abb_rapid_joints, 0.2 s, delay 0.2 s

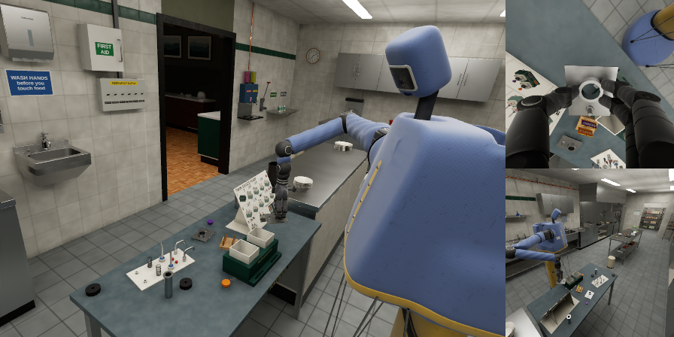R joints 96 78 -117 127 -73 -11 20, 496 -482 198, -1 0 -100, -45 89 1, 34, tips 0 -29 176, 15 28 178, -15 27 178. Torso joints 907. Base. Camera 250 842 921, 28 -90 -34, -94 -32 8
MoveAbsJ [96.3,77.7,-116.9,126.8,-72.7,-11.1,20.5], vmax, fine, tool0;
g_MoveTo 33.8;
Set_thumb [0.0,-28.9,176.0];
Set_index [15.2,27.9,177.7];
Set_middle [-15.2,27.0,177.9];
Set_torso [906.9];
Set_base [0.0,0.0,0.0];

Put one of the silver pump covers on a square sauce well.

MoveAbsJ [95.9,73.4,-117.4,126.6,-71.4,-11.3,-9.9], vmax, fine, tool0;
g_MoveTo 19.2;
Set_thumb [0.0,-10.2,169.2];
Set_index [15.2,13.9,173.8];
Set_middle [-15.2,12.2,173.0];
